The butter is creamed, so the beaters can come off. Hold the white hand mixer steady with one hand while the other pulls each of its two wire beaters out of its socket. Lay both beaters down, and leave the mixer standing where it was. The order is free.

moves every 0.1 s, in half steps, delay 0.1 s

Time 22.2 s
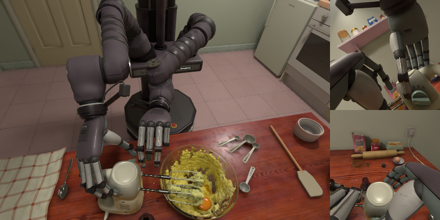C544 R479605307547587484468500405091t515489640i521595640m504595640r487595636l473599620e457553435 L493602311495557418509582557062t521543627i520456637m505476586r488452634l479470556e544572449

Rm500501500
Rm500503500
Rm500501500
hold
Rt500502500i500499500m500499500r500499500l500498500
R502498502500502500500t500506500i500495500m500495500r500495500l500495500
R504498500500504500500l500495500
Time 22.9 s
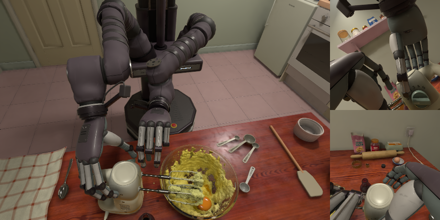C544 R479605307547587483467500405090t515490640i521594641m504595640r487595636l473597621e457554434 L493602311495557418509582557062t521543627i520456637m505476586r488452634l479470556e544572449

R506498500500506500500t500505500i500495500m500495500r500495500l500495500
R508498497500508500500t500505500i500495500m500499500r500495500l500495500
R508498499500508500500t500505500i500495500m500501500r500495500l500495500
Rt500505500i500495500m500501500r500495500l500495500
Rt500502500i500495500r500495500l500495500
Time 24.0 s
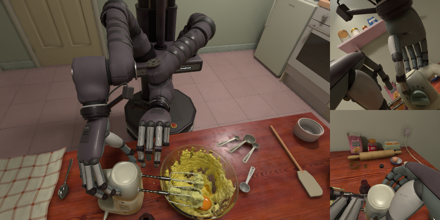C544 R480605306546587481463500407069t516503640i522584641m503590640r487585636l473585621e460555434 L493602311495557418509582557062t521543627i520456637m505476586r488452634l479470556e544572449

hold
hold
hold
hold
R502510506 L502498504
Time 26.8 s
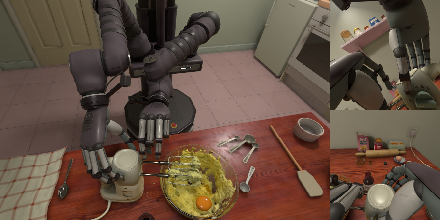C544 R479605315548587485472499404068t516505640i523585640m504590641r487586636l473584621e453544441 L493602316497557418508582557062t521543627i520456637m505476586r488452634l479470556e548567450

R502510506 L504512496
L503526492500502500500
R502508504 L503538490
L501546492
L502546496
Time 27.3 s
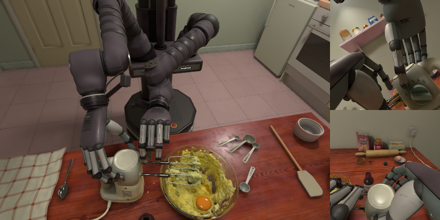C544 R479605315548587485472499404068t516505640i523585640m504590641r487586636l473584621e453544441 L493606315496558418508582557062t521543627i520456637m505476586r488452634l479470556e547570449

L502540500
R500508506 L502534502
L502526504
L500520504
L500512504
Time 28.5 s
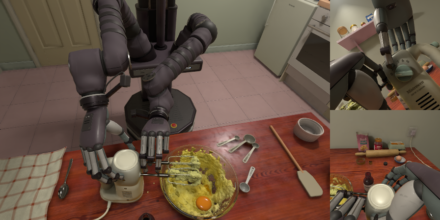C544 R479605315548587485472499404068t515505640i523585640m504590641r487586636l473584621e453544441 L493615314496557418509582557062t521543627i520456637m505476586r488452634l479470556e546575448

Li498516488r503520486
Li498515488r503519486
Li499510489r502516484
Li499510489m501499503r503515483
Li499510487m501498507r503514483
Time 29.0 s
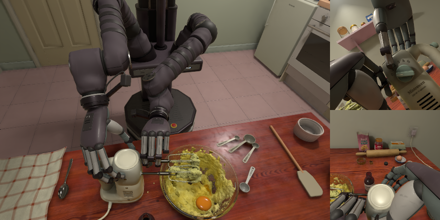C544 R480604315548587486473499404068t513504640i523584641m505591641r488587636l473584621e453544441 L493615314496557418509582557053t521543627i519472622m506477582r491472619l479470556e546575448

Li498510486m500496512r504513482
Rt504555484r501490499 Li498509487m499494518r503513482
Li497509487m499494518
Rt506555484m499479496 Li498508487
Lr502509488
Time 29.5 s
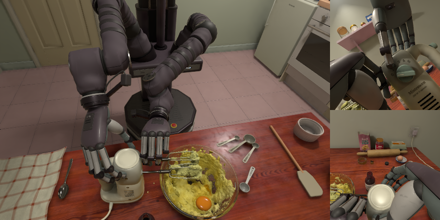C544 R480604316548587486474500404068t511504640i523584640m506591641r489587636l473584620e453544441 L493615314496558418509582557051t521543627i517476617m506478579r493478613l479470556e546575448

Li499507490r502508488
hold
Rt507555484i496465491
hold
Lr502508488
Lr502507490
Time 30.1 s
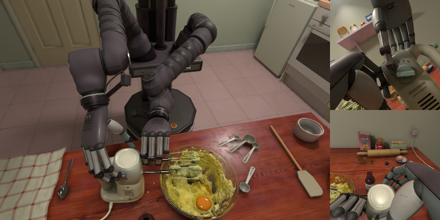C544 R480604316548587487474500403068t513504640i523584640m505590641r489587636l473584621e453544440 L493615314496558418509582557051t521543627i518476616m506478579r493478613l479470556e546575448

Li499506492
Rt507556483
hold
Lm499493518
hold
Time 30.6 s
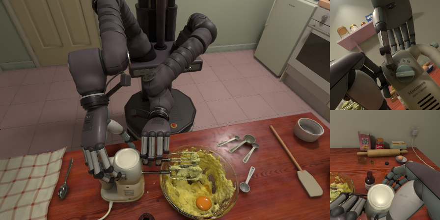C544 R480604316548587487474500403068t514504640i523584641m505590641r488586636l473584621e453544440 L493615314496558418509582557051t521543627i518475617m506478580r493477615l479470556e546575448

Lm500493518
Rt507556483r500490499 Lm501493518
hold
Lm501493518r502507490
R496512502
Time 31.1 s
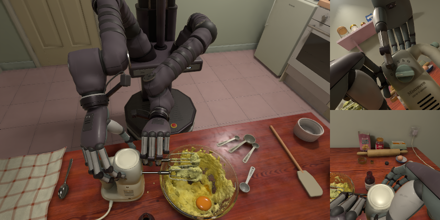C544 R480605316548587487474500403068t515504640i522584640m504590641r488586636l473584621e453544440 L493615314496558418509582557051t521543627i518475617m506477580r493476615l479470556e546575448

R496520502
R494526500 L502498506m499493518r502508489
R492530501 L506496506m498493518
R488532501 L512494505m497493518r502507491
R484532501t503557483i497467492m500481496r500492499 L519494507
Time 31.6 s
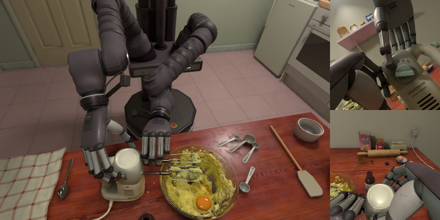C544 R480605316548586486475499403068t517504640i523584640m505589641r488585636l473584621e452544440 L494615314496558418509582557052t521543627i518475618m506477581r492475616l479470556e546576448

R482530501 L524492506i499507492r502508490
R478530500 L533490508r502509489
Rr501492499 L539490507i499507491m502493517r502508489
R478528500 L537490511m503493518r502507490
L519496509m503492518
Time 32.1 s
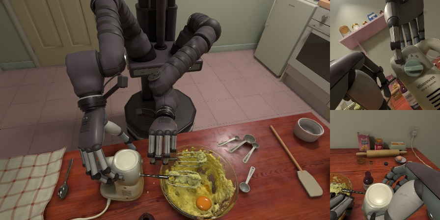C544 R478605315548586485474498403068t523504640i524585640m505589640r487582635l473584621e452545440 L499614315496557418508582557052t521543627i518474618m505477581r493476616l479470556e550574448

R492528505504502502500 Lr501506492
Li498507491
R492526505 Lm497493518
Rt497557483r501492499 Lm495493518r501505492
L500498502
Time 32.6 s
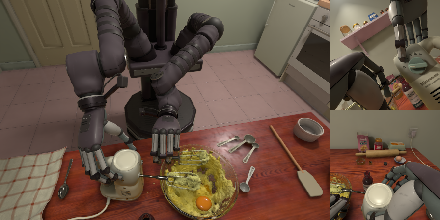C544 R478605315548586485473498404068t524504640i523585640m505588640r486582635l473584621e452545440 L500614315496557418508582557053t521543627i518474619m508476582r492476616l479470556e552572448

Li499507491m496492518
hold
Lm501493518
Lm505493518
R494522504 L501494508e512500501
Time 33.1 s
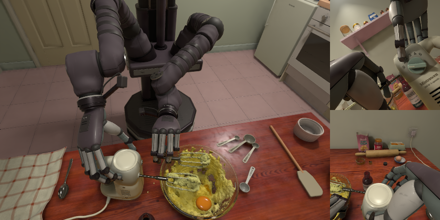C544 R477605315548586485473498404068t526504640i523585640m504588640r486581635l473584621e452545440 L500614315496557418508582557052t521543627i518475618m502476582r492475617l479470556e552572448

R494516504 L499488520m504492518
R494510504 L501474540508500501500m502492518
R496506504 L500462560516502503500
R496504502 L503454574528502504500m497493517
L508454584538502503500m494493517
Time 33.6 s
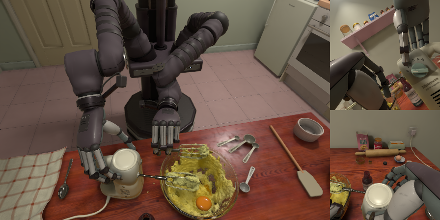C544 R477605315548586486473499404067t525504640i523584640m504588640r486581635l473584621e452545441 L500611322495561421508579561053t521543627i518474618m511476582r492476617l479470556e556567450

L518464587546502503500i499506493
L526476588550502505500m496492518
L536488588550502505500m498492518e551438547
L542498585551502507500
L542514579551504507500m502493517r501506493
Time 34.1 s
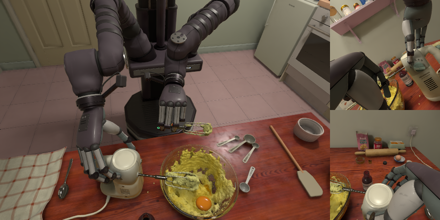C544 R477605316548587486473500404067t525504640i522584640m504588640r485581635l473584621e452545440 L505607339493582443506558582053t521543627i518475618m502475582r492475618l479470556e565550459

L539532571551504507500m504493517
L530556554551504507500m504493517
L520574535551504507500m503493517r502506491
L511590515551504507500m502493516
L506596502548504505500m501494516
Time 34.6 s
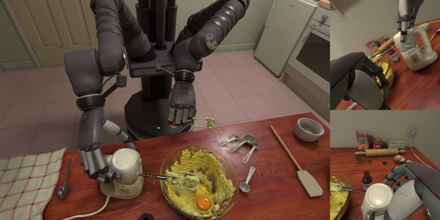C544 R477605316548587486473500404067t525504640i522584640m504588640r485581635l473584621e452545440 L511616352489596473506527596053t521543627i518474618m508475583r492475618l479470556e575550462

L502596498540502503500m498494515r501506492
L500592498528502502500m495495515
L500578500
L500560500m496495515
L502544502m497495515
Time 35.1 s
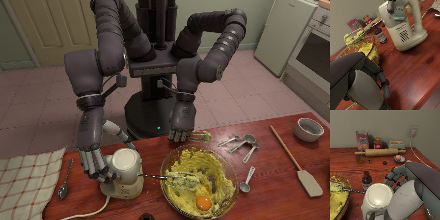C544 R477605315548587486473499404067t525504640i522584640m504588640r485581635l473584621e452545441 L511635353487599496507505600053t521543627i518475618m505475582r492475619l479470556e575565454

L500532502m499495515
L500520502i499505493m502496514
Lm505496514r502506491
hold
R498506502 Lm504496515
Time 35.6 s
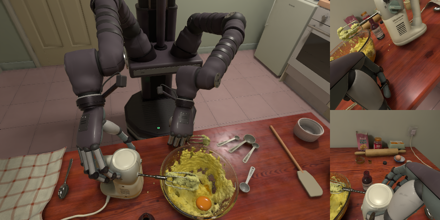C544 R477605316548587486473500404067t525504640i522584640m504588640r485581635l473584621e452545441 L511640353487599496507505600053t521543627i518474618m506475582r492475618l479470556e575568453

hold
Li499506492m500496514
Lm496496515r501505493
Li501496508m497498508r498492510
Li501493510r495484514
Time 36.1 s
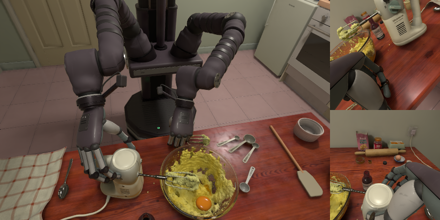C544 R477605316548587486473499404067t525504640i522584640m504588640r485581635l473584621e452544441 L511640353487599496507505600053t521543627i518474618m507475582r492475618l479470556e575568453

Li502488511r494481514
Rt498557483m500483497r502492499 Li503486510r493480512
Li504488509r498493507
Li502496505r501501503
Li499501501r503505498
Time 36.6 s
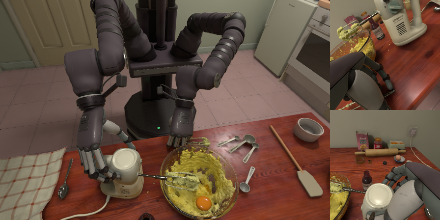C544 R477605316548587486473499404067t525504640i522584640m503588640r485580635l473584621e452544441 L511640353487599496507505600064t521543627i522454638m507473590r485451639l479470556e575568453

Rr502494500 Li498504499r503505496
Li499502499r502501497
Li499500499r500498498
hold
Lr500497500
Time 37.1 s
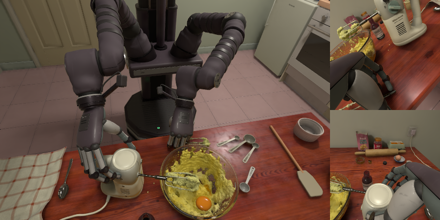C544 R477605316548587486473499404067t525504640i522584640m503588640r485580636l473584621e452544441 L511640353487599496507505600063t521543627i520457637m507473590r488455634l479470556e575568453

Li500499500
Lr500499500
hold
L500494496
R496504500 L501486490
L499470488
L499450490
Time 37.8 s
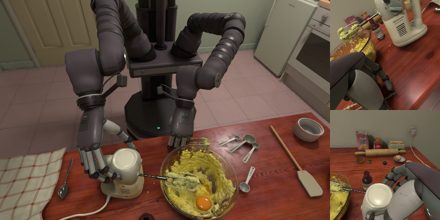C544 R477605316548587486473499404067t526504640i522584640m503588640r485580636l473584621e452544441 L511639352487599496507505600063t521543627i520456637m507473590r488453634l479470556e575569453

R496502502 L500422494
L500396498498500500500
L500378502486498499500
L499374508472498496500
L497372508460496495500
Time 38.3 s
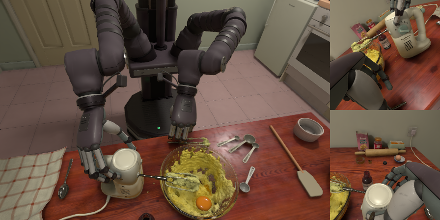C544 R477605316548587486473500404067t526504640i522584640m503588640r485580636l473584621e452544441 L511622351487599492507508599063t521543627i520456637m507473590r488453634l479470556e574564454

L494374504454496495500
Rt496556484i498466492r502495499 L485386485452496495500
L471402462449498493500
L457434435449498493500
L446462416449498493500
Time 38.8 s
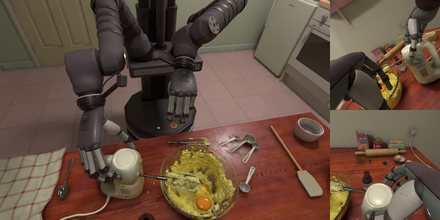C544 R477605316548587486473500404067t525504640i522584640m503588640r485581636l473584621e452545441 L509599346491592461505539592063t521543627i520456637m507473590r488453634l479470556e573548463

L443484404449496493500
L439496400449496493500
L441504396449496493500
L445512396449496493500
L459526399454496495500
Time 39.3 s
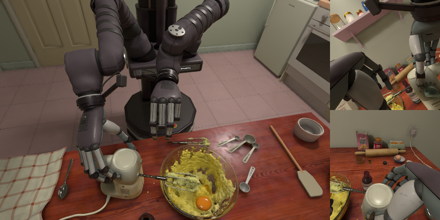C544 R477605316548587486473500404067t525504640i522584640m503588640r485581636l473584621e452545441 L498596325496574433506567574063t521543627i520456637m507473590r488453634l479470556e554552457

L473536406458496497500
L489538425470498498500
L496530446
L502518470
hold
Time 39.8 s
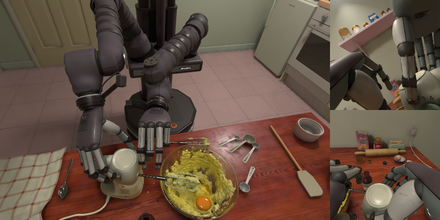C544 R477605316548587486473500404067t525504640i522584640m503588640r485581636l473584621e452544441 L493601308498558419506581558063t521543627i520456637m507473590r488453634l479470556e536572450

hold
Rm502483497r502494499
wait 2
Lm499502501
Lm499502498
Lm499502497
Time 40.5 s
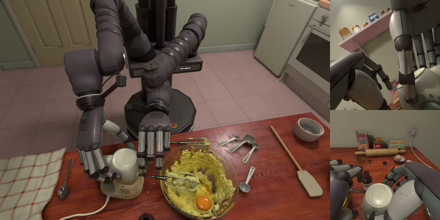C544 R477605316548587486473500404067t525504640i522584641m504588640r485581636l473584621e452545441 L493602307498558418506582557063t521543627i520456637m507473590r488453634l479470556e534575449

hold
Lm500501498
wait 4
L500504500500504500500
L498514496500510500500
L496528494500514500500
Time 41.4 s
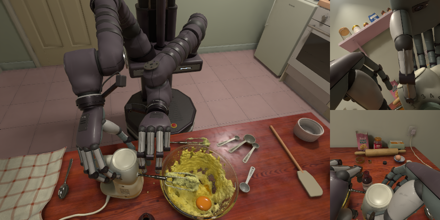C544 R477605316548587486473500404067t525504640i522584641m504588640r485581636l473584621e452545441 L493602307498558418506582557062t521543627i520456637m506476586r488453634l479470556e534576449

L493540492500516500500
L496546494
L498546496
L500540500
L500534502
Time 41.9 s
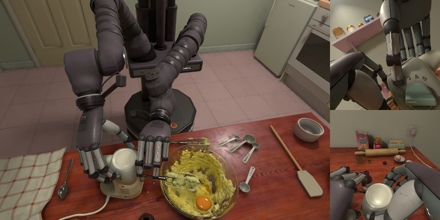C544 R477605316548587486473500404067t525504640i522584640m504588640r485581636l473584621e452545441 L492609305491558419511581557062t521543627i520456637m506476586r488453634l479470556e533581448

L502526504
L502522504
L502514504
hold
hold
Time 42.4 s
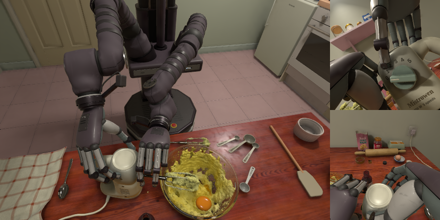C544 R477605316548587486473500404067t525504640i522584640m504588640r485581636l473584621e452545441 L492615305491558419511582557062t521543627i520456637m506476586r488453634l479470556e533584448

hold
hold
Li499513490r503518487
Li498516488r503520486
Li500514489r503518485
Rt498557483m500483496r502492499 Li499509490m500499501r503516484
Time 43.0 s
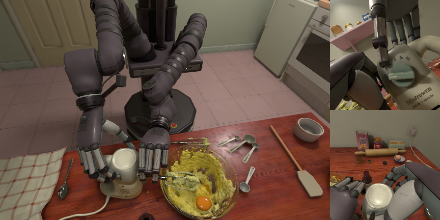C544 R477605316548587487473500404067t524504640i523584641m504588640r486581636l473584621e452544441 L492616305491558419511582557056t521543627i519467628m506476586r490465626l479470556e533584448

Li497508489m500498503r504516483
Li496508488m499497507r504515483
Rt502557483i497468492 Li496508488m499495513r503514482
Li497507489m499494517r502513483
hold
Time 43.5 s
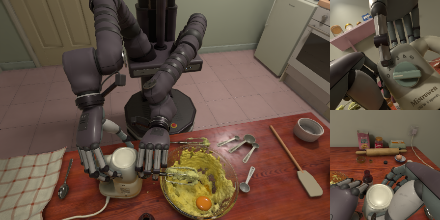C544 R477605316548587488475500403067t521504640i523583641m504588640r486581636l473584621e451545441 L491615305491558419512582557052t521543627i517475618m505477580r492475617l479470556e532585448

hold
Rt504558482 Lm501493518
hold
hold
R498512496
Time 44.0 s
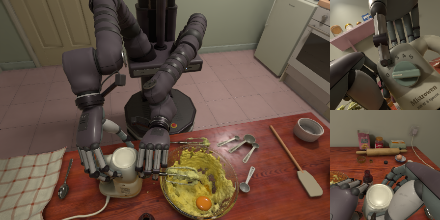C544 R477605316548587488475501403067t522504640i523584641m504588640r486581636l473584621e451545440 L492616305491558419512581557052t521543627i516475617m507477580r492476617l479470556e532585448

R496520496 L502498504m499493518r502511485
R494528496t504558482r501492498 L506496504m498493518
R492532497t498558483i497467492r502492499 L510496503r502510487
R488532497 L516494503m498493518
R484532497m500484497r502495500 L522494502r502510487
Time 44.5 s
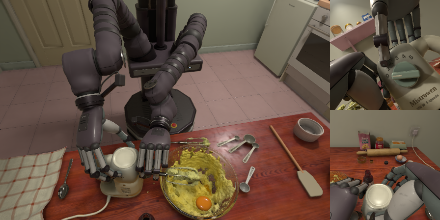C544 R477605316549586487476500403067t524503640i523583641m504587640r486580635l473584621e450545440 L492615305491558419512581557052t521543627i516475617m505477580r492475617l479470556e532585448

R480532497 L530492500
R478530498 L538490499i498506493m501493518
R476530496 L542490501m502493518r502510488
Rr501497500 L544488501i498506492m502493518r502511486
Rr501499500 L524492504m501493518
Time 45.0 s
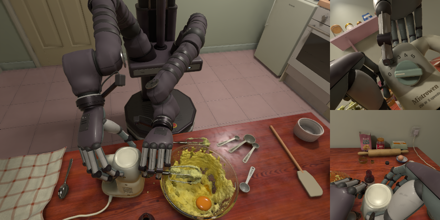C544 R476605316550586487476499403067t527503640i524584641m504587640r486579635l473584621e450545440 L496615305492558419511581557052t521543627i517475618m506477580r492476617l479470556e536583447

Lr502509487
Rt494557483r501497500 Lm498493518r502508488
Rr501495500 L502498502m496493518
Lm495493518
Lm496493518
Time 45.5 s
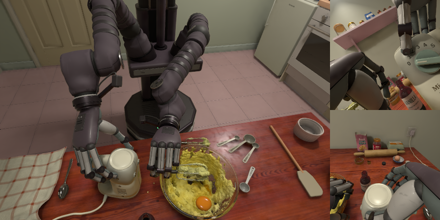C544 R475605316549586485473498404067t527503640i522584641m503586640r486580636l473584621e450545441 L499614305491558419511582557052t521543627i517475618m507477580r493477616l479470556e539580447

R498530502 L500498502i498506492m499493518
Lm502493518r501506491
Lm505493518
Rr501496499
Lm503493518
